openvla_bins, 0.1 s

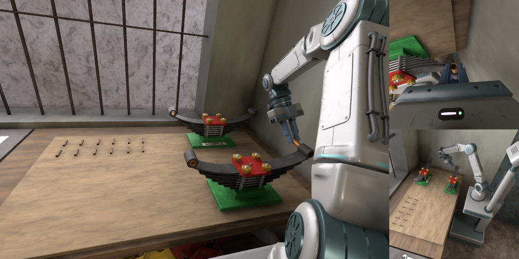R 356 34 670, 25 96 -11, 96 -24 15, 17. Base. Camera 462, 11 -89 -44

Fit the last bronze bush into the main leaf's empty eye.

128 128 128 127 130 127 18 128 128 128
